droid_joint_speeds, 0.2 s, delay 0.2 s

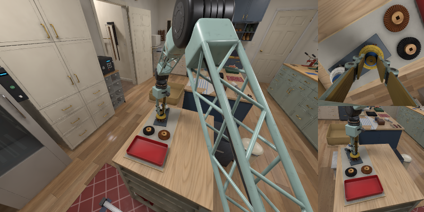R joints -35 45 86 0 50 159, 751 499 126, 0 0 -100, -83 55 0, 39. Torso joints 154. Camera 62 243 719, 75 30 -59, 37 -93 0

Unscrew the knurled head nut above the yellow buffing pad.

[0.00, 0.00, 0.00, 0.00, 0.00, 0.00, 0.78, 0.000]
